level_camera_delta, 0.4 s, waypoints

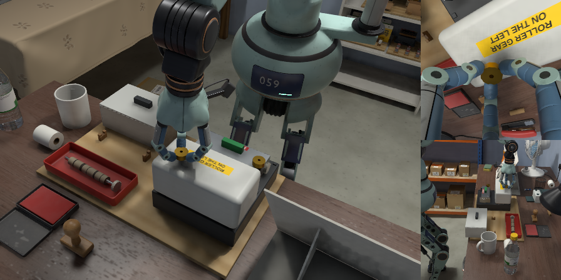R -32 475 518, -4 100 7, 5 7 -100, 21, tips 0 -17 146, 17 10 146, -16 9 146. Base. Camera 648, 3 65 76, 100 -5 0

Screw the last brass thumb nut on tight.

R513499538499415500486t500513494i484490491m516490491 B500500500
